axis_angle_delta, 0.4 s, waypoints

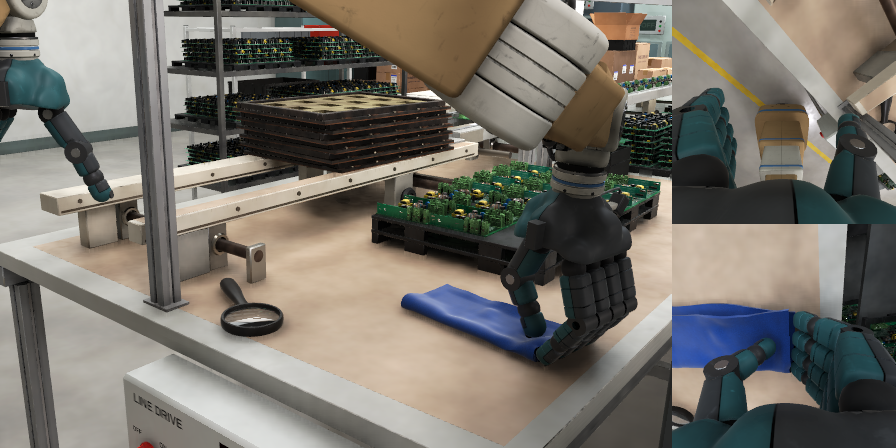R 388 -717 28, 6 4 -100, -82 -57 -7, 23, tips 0 -26 179, 43 23 183, 14 23 183, -14 23 183, -43 23 183. L 616 -24 164, 0 0 -100, 0 -100 0, 156, tips 0 97 180, 43 -93 183, 14 -93 183, -14 -93 183, -43 -93 183. Camera -395 -387 395, 96 -7 -28, -7 -100 0

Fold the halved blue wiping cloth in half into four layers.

right position: 0.5 0.4 -0.3; rotation: -0.89 0.38 -0.25 0.1; gripper: 1.3; thumb: 0.0 0.5 0.1; index: 0.0 -0.6 0.0; middle: 0.0 -0.6 0.0; ring: 0.0 -0.6 0.0; little: 0.0 -0.6 0.0
left position: 0.0 0.0 0.0; rotation: -0.60 -0.76 -0.26 0.1
